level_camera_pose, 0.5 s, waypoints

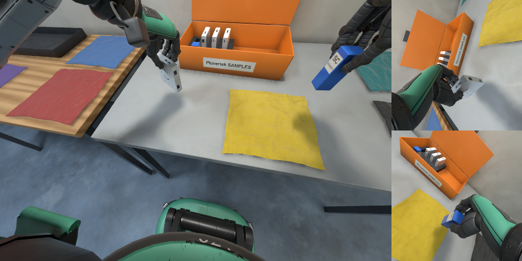R 273 157 240, 0 100 -1, 12 1 99, 25, tips 15 28 124, 20 68 125, 4 69 125, -13 64 121, -28 66 109. L -97 209 350, -20 95 24, -78 0 -63, 15, tips 16 -33 124, 21 -64 125, 4 -63 125, -12 -62 121, -27 -61 110. Base. Head 12 44. Camera 359, -5 86 51, 100 6 0
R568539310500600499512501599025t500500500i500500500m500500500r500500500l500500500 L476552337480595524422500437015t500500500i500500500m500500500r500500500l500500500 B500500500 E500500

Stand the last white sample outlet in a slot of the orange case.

R568539310500600499512501599011t500513496i500492498m500496499 L475542344485595527411499455000t499486495i500510497m500503499r500501500 B500501500
